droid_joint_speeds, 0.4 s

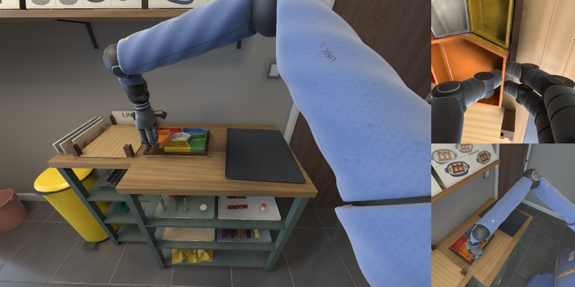R joints 123 3 -115 90 -68 24 8, 788 146 80, 15 -2 -99, -97 19 -15, 0, tips 0 -11 176, 15 11 177, -15 10 178. Torso joints 505. Base. Head -11 34. Camera 144 -18 480, 81 -15 -56, -19 -98 0

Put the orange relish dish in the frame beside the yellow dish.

[-0.07, 0.00, -0.01, 0.02, 0.03, -0.08, 0.03, 1.00, 0.000, 0.000, 0.000, 0.000, 0.000, 0.000, 0.000, 0.000, 0.000, 0.000, 0.000, 0.000, 0.000, 0.00, 0.00]
